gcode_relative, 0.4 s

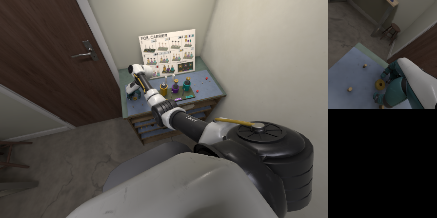R 578 -51 28, 0 0 -100, 18 98 0, 26, tips 15 18 124, 15 75 126, 6 44 74, -10 40 66, -21 39 60. Base. Camera 59 -31 672, 47 -22 -86, -42 -91 0

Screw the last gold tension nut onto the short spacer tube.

G91 G1 X0.0 Y0.0 Z0.0 A0.0 B0.0 C0.0 S9.7
M100 (thumb) -0.1 12.1 -0.8
M100 (index) 0.0 -11.8 -0.7
M100 (middle) -0.5 0.6 -1.1
M100 (little) -0.3 0.0 -1.1
